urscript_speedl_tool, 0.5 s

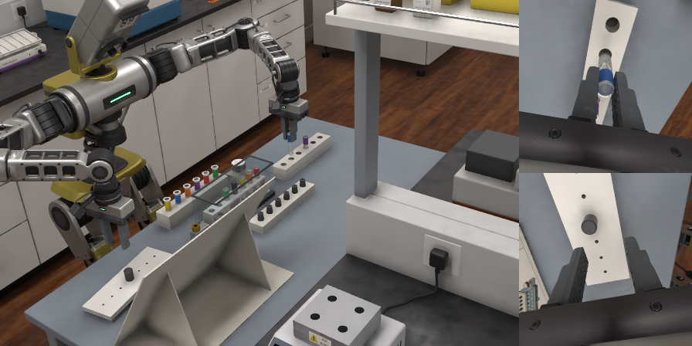R -403 946 1321, 0 100 0, -88 0 48, 40. L 26 953 1817, 0 100 0, -80 0 60, 15. Base. Camera 1071, -3 51 86, 100 7 0

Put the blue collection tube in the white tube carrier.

speedl(in_tool([0.000, 0.000, 0.000, 0.00, 0.00, 0.00]), a=5) # right
rq_move(163) # right
speedl(in_tool([0.176, 0.001, -0.112, 0.00, 0.00, 0.00]), a=5) # left
rq_move(232) # left
set_base([0.000, 0.000, 0.000])
